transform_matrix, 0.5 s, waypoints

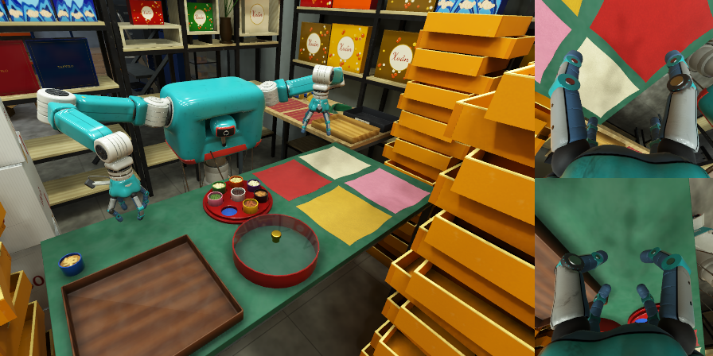R 400 -476 101, 0 1 -100, -32 95 1, 62, tips 0 -38 123, 38 0 123, 0 37 123, -38 0 123. L 381 290 209, 0 0 -100, 0 -100 0, 126, tips 0 73 123, 73 0 123, 0 -73 123, -73 0 123. Base. Camera 1176 -560 648, -68 52 -52, 59 81 4
right matrix: -0.947 -0.321 -0.004 0.400 -0.321 0.947 0.011 -0.476 0.000 0.012 -1.000 0.101; gripper: 0.062; thumb: 0.000 -0.038 0.123; index: 0.038 0.000 0.123; middle: 0.000 0.037 0.123; ring: -0.038 0.000 0.123
left matrix: 1.000 0.001 -0.004 0.381 0.001 -1.000 0.003 0.290 -0.004 -0.003 -1.000 0.209; gripper: 0.126; thumb: 0.000 0.073 0.123; index: 0.073 0.000 0.123; middle: 0.000 -0.073 0.123; ring: -0.073 0.000 0.123
base: 0.000 0.000 0.000

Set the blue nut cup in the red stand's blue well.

right matrix: -0.967 -0.254 0.003 0.437 -0.254 0.967 0.005 -0.657 -0.004 0.004 -1.000 0.087; gripper: 0.061; thumb: 0.000 -0.037 0.123; index: 0.037 0.000 0.123; ring: -0.037 0.000 0.123
left matrix: 1.000 0.001 -0.004 0.381 0.001 -1.000 0.004 0.290 -0.004 -0.004 -1.000 0.209
